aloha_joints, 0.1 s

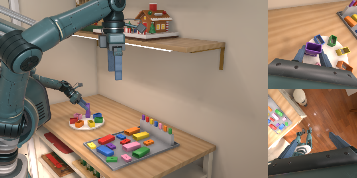R joints -16 145 44 78 -39 110 -153, 388 -283 540, 0 0 -100, 0 -100 0, 110. L joints 109 104 -132 68 -37 43 -76, 355 680 84, 69 -14 -72, -20 -98 0, 45. Torso joints 469. Base. Camera 245 -1128 737, 23 93 -28, 97 -24 -1
[1.902, 1.809, -2.309, 1.184, -0.649, 0.757, -1.325, 0.41, -0.281, 2.524, 0.759, 1.357, -0.686, 1.922, -2.671, 1.00, 0.469, 0.000, 0.000, 0.000]

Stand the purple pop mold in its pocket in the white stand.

[1.905, 1.808, -2.317, 1.181, -0.643, 0.756, -1.331, 0.37, -0.281, 2.524, 0.760, 1.357, -0.686, 1.922, -2.671, 1.00, 0.469, 0.000, 0.000, 0.000]
